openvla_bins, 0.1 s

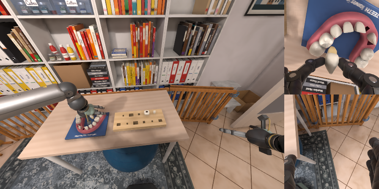R 505 192 508, 9 11 99, 100 1 -9, 126, tips 0 -75 145, 23 74 147, 0 74 147, -23 74 147. L -360 146 682, -16 47 87, -91 28 -32, 20, tips 0 20 145, 23 -87 141, 0 -18 146, -23 -87 140. Base. Camera 1441, 0 -75 -66

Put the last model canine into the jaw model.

128 128 128 128 128 128 255 128 128 128 128 128 128 128 128 128 128 128 128 117 130 126 128 117 118 11 128 128 128 128 128 128 128 128 128 128 128 128 128 128 128
